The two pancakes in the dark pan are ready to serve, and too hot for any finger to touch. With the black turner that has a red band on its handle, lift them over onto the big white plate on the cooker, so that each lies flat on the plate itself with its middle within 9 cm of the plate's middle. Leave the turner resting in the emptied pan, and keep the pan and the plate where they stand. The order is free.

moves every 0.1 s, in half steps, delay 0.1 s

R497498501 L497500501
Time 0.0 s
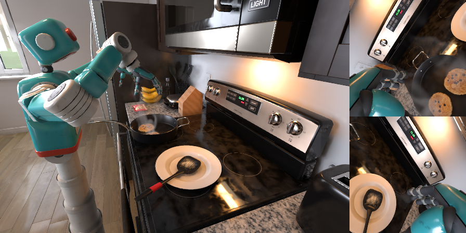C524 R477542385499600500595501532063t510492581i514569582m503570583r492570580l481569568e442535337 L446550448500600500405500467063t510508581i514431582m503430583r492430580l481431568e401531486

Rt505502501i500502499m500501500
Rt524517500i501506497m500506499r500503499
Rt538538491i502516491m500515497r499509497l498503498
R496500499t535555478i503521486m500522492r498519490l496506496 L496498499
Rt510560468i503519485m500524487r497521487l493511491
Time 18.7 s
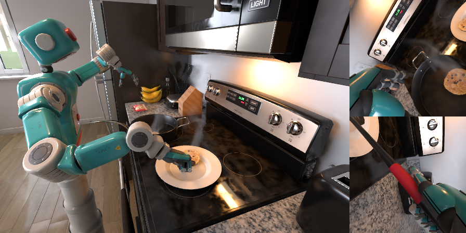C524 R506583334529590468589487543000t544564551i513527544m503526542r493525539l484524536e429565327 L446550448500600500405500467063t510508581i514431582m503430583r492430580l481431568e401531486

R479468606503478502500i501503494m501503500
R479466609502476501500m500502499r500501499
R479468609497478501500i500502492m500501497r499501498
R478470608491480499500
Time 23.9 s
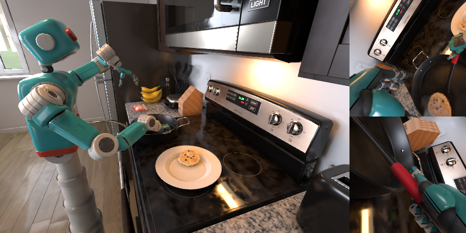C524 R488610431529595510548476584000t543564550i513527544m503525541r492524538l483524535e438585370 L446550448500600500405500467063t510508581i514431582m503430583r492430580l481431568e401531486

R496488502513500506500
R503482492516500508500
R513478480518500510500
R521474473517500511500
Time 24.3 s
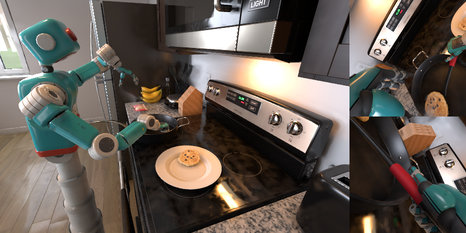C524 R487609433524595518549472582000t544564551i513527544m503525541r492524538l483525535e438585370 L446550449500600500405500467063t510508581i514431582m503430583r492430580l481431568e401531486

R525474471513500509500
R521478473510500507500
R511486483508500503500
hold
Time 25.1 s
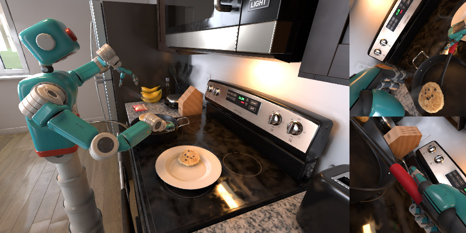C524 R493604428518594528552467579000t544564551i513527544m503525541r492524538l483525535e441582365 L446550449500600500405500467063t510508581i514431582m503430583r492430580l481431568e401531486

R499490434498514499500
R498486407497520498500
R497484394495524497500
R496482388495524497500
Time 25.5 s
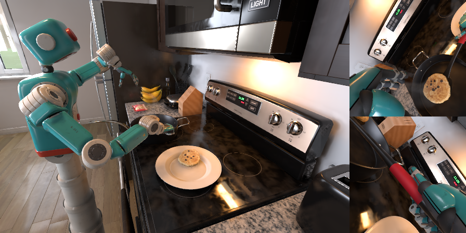C524 R493602413522595524559468574000t544564551i513527544m503525541r492524538l483525535e438583357 L446550449500600500405500467063t510508581i514431582m503430583r492430580l481431568e401531486

R495484390495524497500
R494484395495526497500e472476428
R494484397495526497500
R495484400494524498500
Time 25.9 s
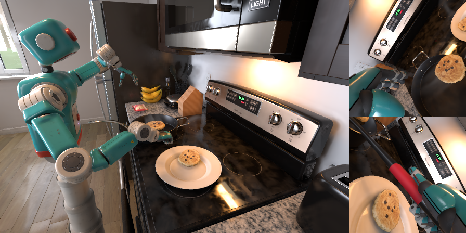C524 R493599391528595515571469563000t544564551i513527544m503525541r492524538l483525535e432580340 L446550448500600500405500467063t510508581i514431582m503430583r492430580l481431568e401531486

R493484403494524498500
R492484405494526498500
R491484407494526498500
R491488410491526499500
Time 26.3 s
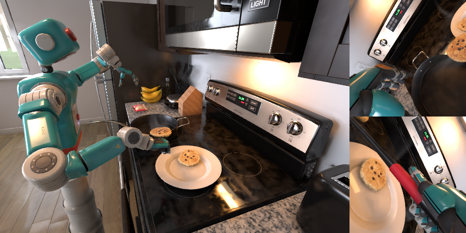C524 R492596370531595506581470551000t544564551i513527544m503525541r492524538l483525535e425572328 L446550448500600500405500467063t510508581i514431582m503430583r492430580l481431568e401531486

R492490412490526500500
R491492417488526499500
R490494418488526499500
R490496418487528501500
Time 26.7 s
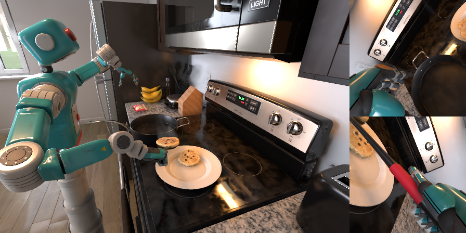C524 R491594352532595493589473538000t544564551i513527544m503525541r492524538l483525535e418564320 L446550448500600500405500467063t510508581i514431582m503430583r492430580l481431568e401531486

R492496422488528504500
R494494426488526504500
R495494432489526502500
R497492440486526503500
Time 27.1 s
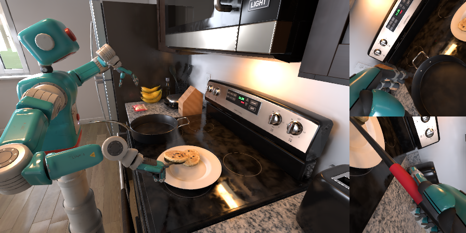C524 R490594335527594478595478522000t544564551i513527544m503525541r492524538l483525535e414564319 L446550448500600500405500467063t510508581i514431582m503430583r492430580l481431568e401531486

R499490451484522506500
R504482476480514508500
R508474503474508509500
R506468516473504511500
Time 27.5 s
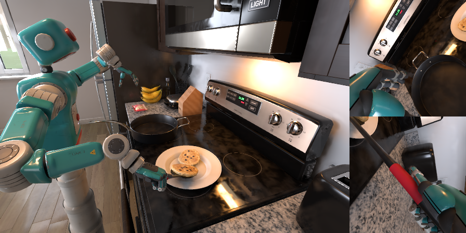C524 R491591327518591463598485512000t544564551i513527544m503525541r492524538l483525535e415562318 L446550448500600500405500467063t510508581i514431582m503430583r492430580l481431568e401531486

R501468513476502510500
R492472494484500506500e507478500
R482476473491500503500
R475480459
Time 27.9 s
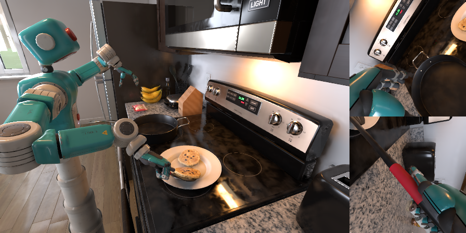C524 R492585327513585449599493512000t544564551i513527544m503525541r492524538l483525535e422551319 L446550448500600500405500467063t510508581i514431582m503430583r492430580l481431568e401531486

R472482452497500501500
R471488447500500500500
R470492441503500499500
R467490439507500497500
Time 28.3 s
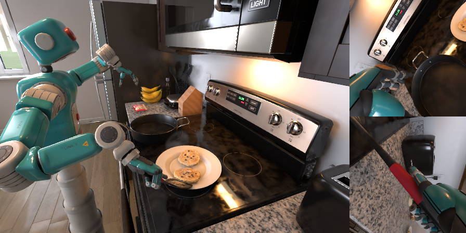C524 R487583317512585449599493512000t544564551i513527544m503525541r492524538l483525535e415562319 L446550448500600500405500468063t510508581i514431582m503430583r492430580l481431568e401531486

R469486443511500495500
R475484454514500493500
R482482469514500493500
R490486483509500494500
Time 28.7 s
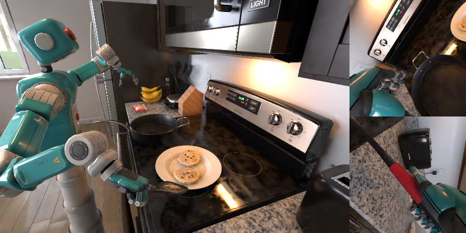C524 R482580306515588456599489512000t544564551i513527544m503525541r492524538l483525535e409568319 L446550448500600500405500467063t510508581i514431582m503430583r492430580l481431568e401531486

hold
hold
hold
R496498502
R496498507
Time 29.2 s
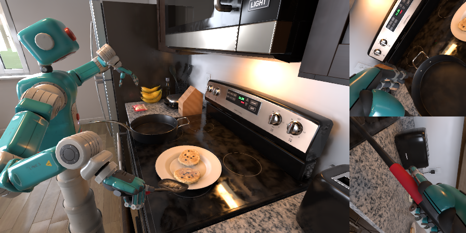C524 R481579304517589458598487511000t544564551i513527544m503525541r492524538l483525535e408568319 L446550448500600500405500467063t510508581i514431582m503430583r492430580l481431568e401531486

R493500532503496499500
R493502560507490497500
R492504586509486497500
R492506601509482497500
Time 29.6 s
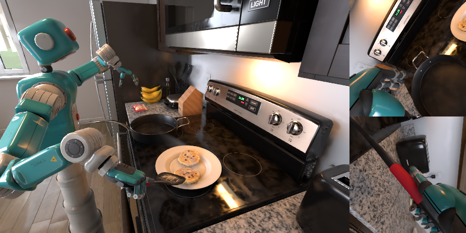C524 R481580313520590461598485515000t544564551i513527544m503525541r492524538l483525535e407570320 L446550448500600500405500467063t510508581i514431582m503430583r492430580l481431568e401531486

R494506609509480497500
R494506612509482497500
R494506612511482498500e520492499
R496508613511480498500e530484499
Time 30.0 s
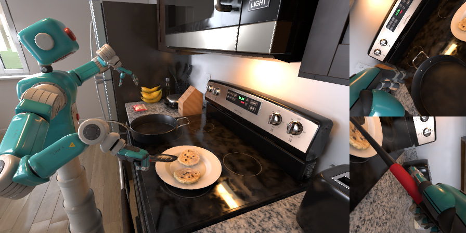C524 R480582335526592470595482527000t544564551i513527544m503525541r492524538l483525535e408572321 L446550448500600500405500467063t510508581i514431582m503430583r492430580l481431568e401531486

R498510614512480496500
R500512614512480496500
R502516608513480499500
R504524604512480501500
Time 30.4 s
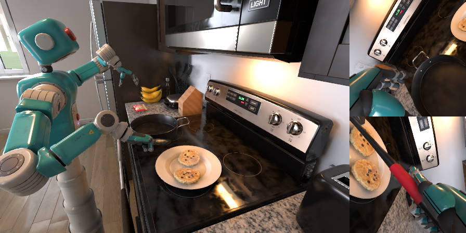C524 R481584359531593481590478539000t544564551i513527544m503525541r492524538l483525535e415569321 L446550448500600500405500467063t510508581i514431582m503430583r492430580l481431568e401531486

R506528603512480501500
R509528605513478499500
R509528608513478499500
R507530611512478501500
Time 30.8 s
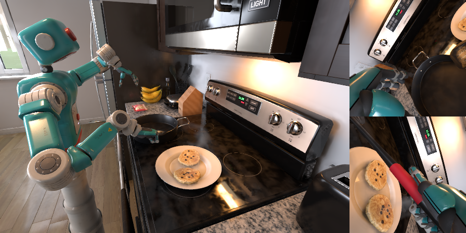C524 R483591381532594494583475549000t544564551i513527544m503525541r492524538l483525535e425574329 L446550448500600500405500467063t510508581i514431582m503430583r492430580l481431568e401531486

R504530612512480501500
R504530609509482501500
R497534601504488501500
R489536594498492499500
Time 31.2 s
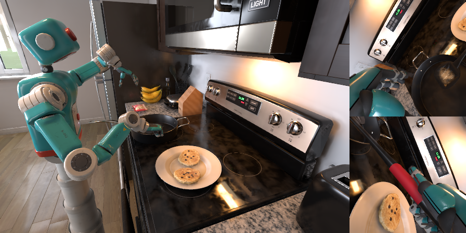C524 R484597404532595504576472558000t544564551i513527544m503525541r492524538l483525535e432584346 L446550448500600500405500467063t510508581i514431582m503430583r492430580l481431568e401531486

R486538585497496498500
R486538575497500498500
R487538559
R489538541
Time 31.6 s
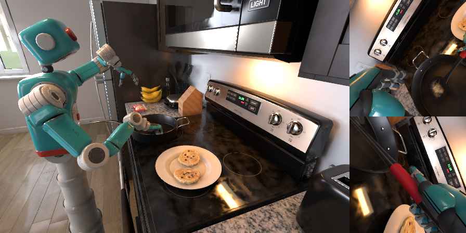C524 R482606421533595502575473560000t544564551i513527544m503525541r492524538l483525535e432589362 L446550449500600500405500467063t510508581i514431582m503430583r492430580l481431568e401531486

R492536526502500501500
R493528517
R496516509
hold
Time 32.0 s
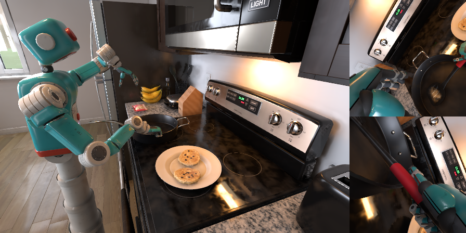C524 R481612427532595503575473560000t544564550i513527544m503525541r492524538l483524535e430591368 L446550449500600500405500467063t510508581i514431582m503430583r492430580l481431568e401531486

Ri501502497m501503501r502501502l502500502
R498498496500500500500i501503496m501504502r503502502
Rm501505502r503502503l503501503
Ri501503494r502502501
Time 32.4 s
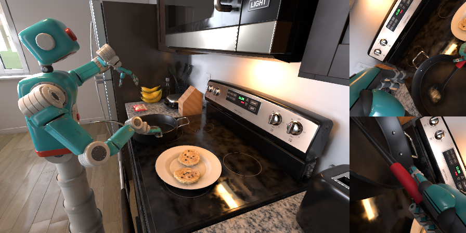C524 R481613427532595504575472560000t544564550i514527544m504527543r494525540l485524537e430592368 L446550449500600500405500467063t510508581i514431582m503430583r492430580l481431568e401531486

R498498499i501508508m499511516r497508513l496506509
Rt499499502i502530524m499536529r497534528l493515519
Rt499499503i503540523m499535527r497534527l493517519
Rt499499502i502536515m500519513r499522516
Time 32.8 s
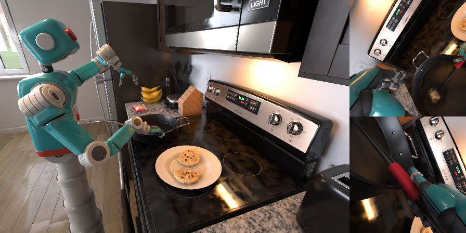C524 R481613427532595503575472560000t543563552i515539562m503544568r492539563l481532551e430592368 L446550449500600500405500467063t510508581i514431582m503430583r492430580l481431568e401531486

Ri500512503m501503501r499505502l499507505
Rt500500499i499494500r499496500l500505502
Ri499488500m500498500r500497500
hold
